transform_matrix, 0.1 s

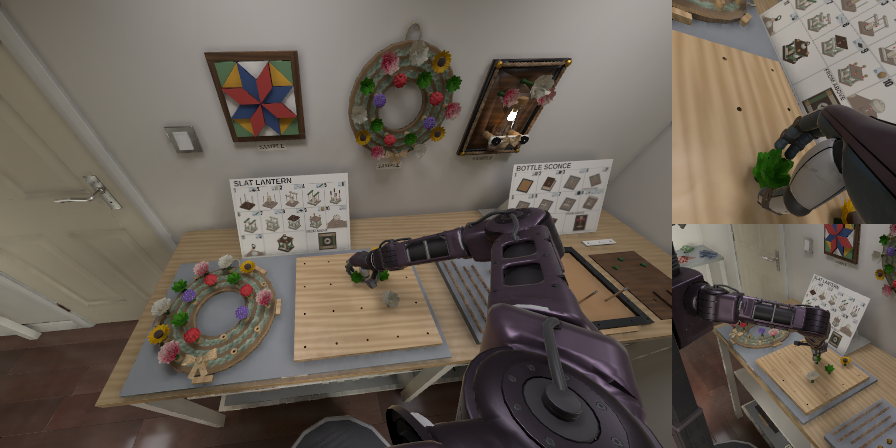R 469 -282 72, 0 0 -100, 94 34 0, 38, tips 13 14 104, 20 65 105, 5 65 105, -8 34 51, -18 33 46. Base. Head -26 44. Camera 125 -39 709, 65 -31 -70, -44 -90 0
matrix: -0.342 0.940 0.003 0.469 0.940 0.342 0.001 -0.282 0.000 0.003 -1.000 0.072; gripper: 0.038; thumb: 0.013 0.014 0.104; index: 0.020 0.065 0.105; middle: 0.005 0.065 0.105; ring: -0.008 0.034 0.051; little: -0.018 0.033 0.046
base: 0.000 0.000 0.000
head: -0.452 0.768

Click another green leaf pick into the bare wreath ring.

matrix: -0.342 0.940 0.003 0.469 0.940 0.342 0.002 -0.282 0.000 0.003 -1.000 0.078; gripper: 0.023; thumb: 0.013 0.021 0.103; index: 0.020 0.062 0.105; middle: 0.005 0.062 0.104; ring: -0.008 0.034 0.050
head: -0.451 0.768
